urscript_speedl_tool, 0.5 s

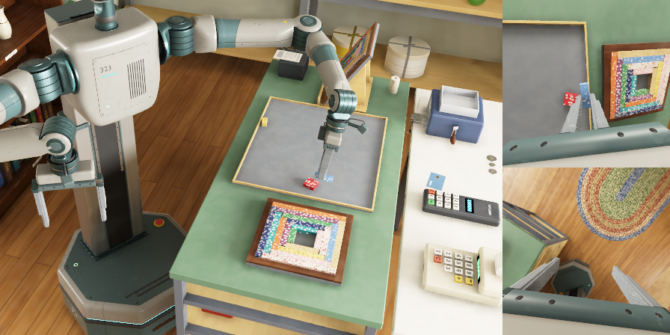R -397 1070 1054, -1 100 0, -98 0 -20, 128. L 285 1241 1458, -15 97 -17, -17 -19 -97, 18. Base. Camera 1341, 3 64 77, 100 -4 0

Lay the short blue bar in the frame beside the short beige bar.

speedl(in_tool([0.000, 0.001, 0.000, 0.00, 0.00, 0.00]), a=5) # right
rq_move(0) # right
speedl(in_tool([-0.030, 0.226, 0.056, -0.10, -0.06, 0.05]), a=5) # left
rq_move(254) # left
set_base([0.000, 0.000, 0.000])
